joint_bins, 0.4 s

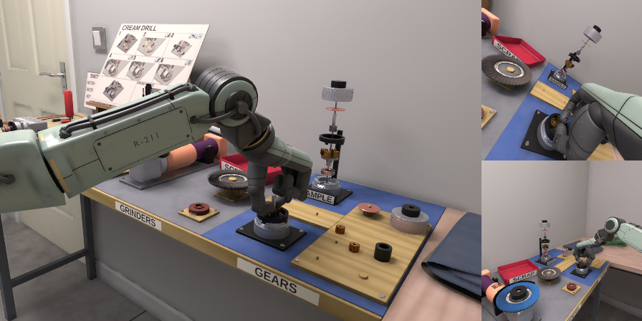R joints 31 -3 112 10 -67 -14, 525 -207 40, 9 -3 -100, 95 -30 10, 0, tips 23 42 129, 25 67 131, 8 54 76, -13 52 67. Torso joints 746. Base. Camera -44 -458 324, 83 48 -30, 51 -86 5

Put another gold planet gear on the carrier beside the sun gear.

128 132 140 128 111 130 37 127 120 128 126 138 127 128 128 134 128 127 133 128 128 128 128
